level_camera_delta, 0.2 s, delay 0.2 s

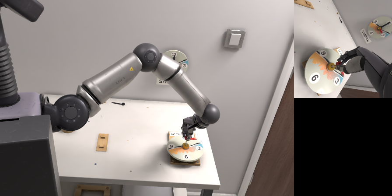R 206 730 870, 0 100 -1, -31 1 95, 8, tips 13 28 105, 20 50 106, 6 48 106, -9 35 49. Base. Camera 830, 3 54 84, 100 -6 0

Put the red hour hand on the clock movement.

R500506499501501498492t500509498i499496499m500497499r500500500 B500500500
